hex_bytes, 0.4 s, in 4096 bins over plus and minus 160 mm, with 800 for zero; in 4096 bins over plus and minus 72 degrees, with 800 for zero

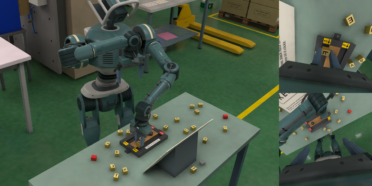R -4 794 1441, 0 100 0, -86 0 -51, 110. L 61 1103 1321, -2 100 0, -72 -1 69, 25. Base. Camera 1163, 3 52 85, 100 -6 0

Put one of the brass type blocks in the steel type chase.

8008008008008008000008017FE856800800800D9E800800800
